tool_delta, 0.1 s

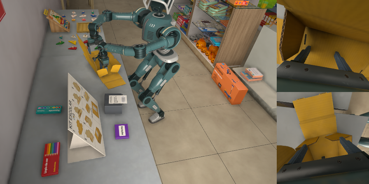R -293 876 1522, 6 100 4, 85 -8 52, 108. L -217 957 1358, -1 100 -1, -53 0 85, 79. Base. Camera 972, 4 65 76, 100 -7 0

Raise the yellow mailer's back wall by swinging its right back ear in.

R500496515500501500460 L500499518500499499501 B500500500
